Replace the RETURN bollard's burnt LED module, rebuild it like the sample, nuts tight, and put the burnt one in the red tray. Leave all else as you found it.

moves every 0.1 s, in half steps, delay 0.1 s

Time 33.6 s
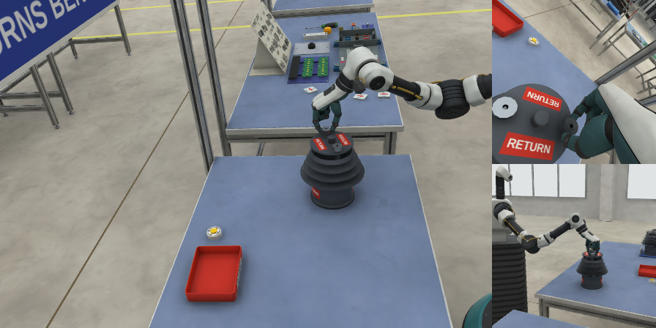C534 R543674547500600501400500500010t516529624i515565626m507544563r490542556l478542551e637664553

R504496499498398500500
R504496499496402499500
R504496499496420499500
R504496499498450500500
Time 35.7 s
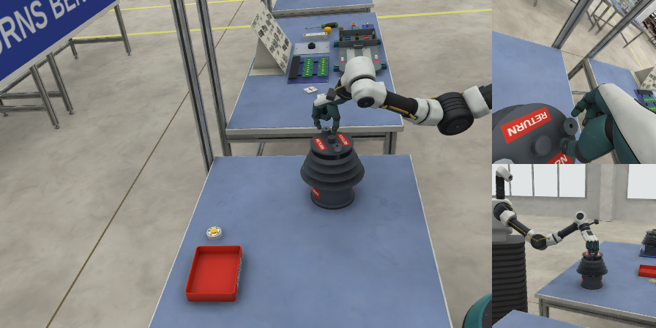C534 R543674547500600499437500578022t515521625i515574625m506543573r490540565l479539558e630664532

R503496497500580498500
R505494497502546499500
hold
hold
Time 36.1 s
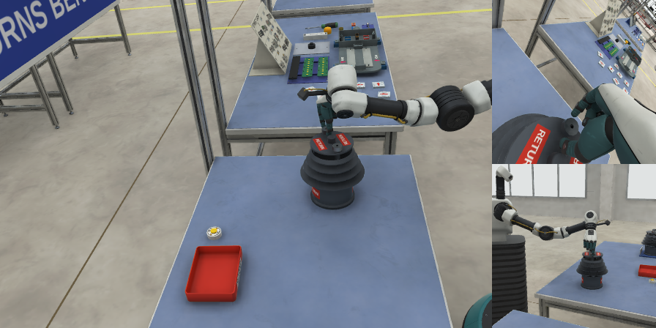C534 R543674547500600500487500599022t515521625i515574625m506543574r490540566l478539560e623651520

hold
Rt500504500i500497500
Rt500505500i500496500
Rt500505500i500496500
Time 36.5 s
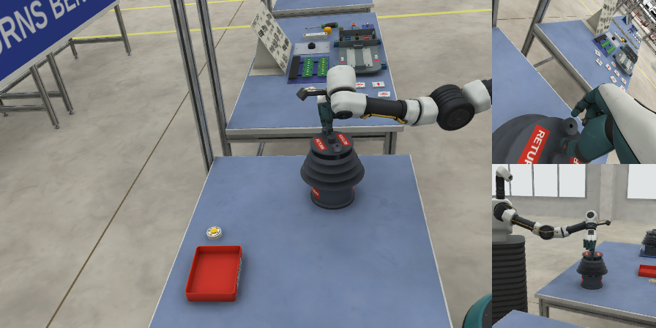C534 R543673547500600500488500599021t515522625i515573625m506543574r490540566l478539560e623651519

Rt500505500i500496500
Rt500505500i500495500
Rt500505500
Rt499500500i500495500
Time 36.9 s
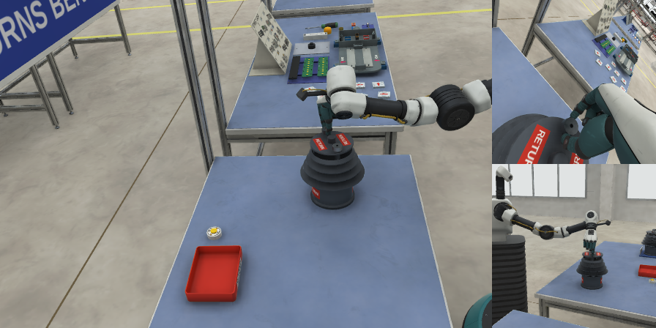C534 R543673547500600500487500599012t515528625i516568625m506543574r490540566l478539560e623651519

Rt500502499i500498499
Rt500508498i500493498m500500498r500500498l500500499
Rt501514496i501488497m500500497r500500497l501500497
R504496499500498502500t501515496i502487497m500500497
R504496501500474502500i502487496m500500497r500500497l501501497
